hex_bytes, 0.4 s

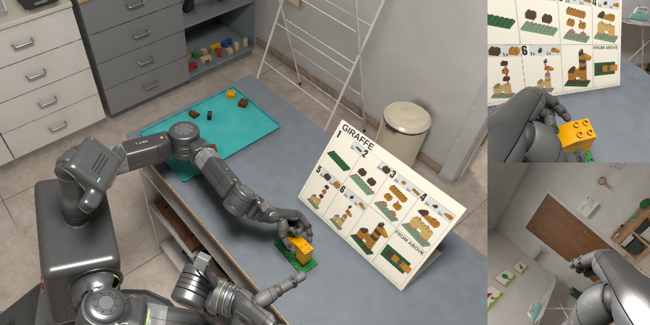R 120 750 333, 97 -6 25, 24 -10 -96, 96, tips 15 -12 123, 21 106 124, 4 106 125, -13 107 122, -28 104 102. L 164 1094 668, 42 71 -56, -81 1 -59, 28, tips 16 -17 124, 15 -77 125, 6 -43 71, -10 -41 62, -21 -39 56. Base. Camera 1174, 0 75 66, 100 0 0

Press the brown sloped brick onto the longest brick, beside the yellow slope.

8008008008008008000008008008008008008008008008008008008008008008007ED7F87F1800800800B4580080080080080080080080480F8017F582E80180182C800800800
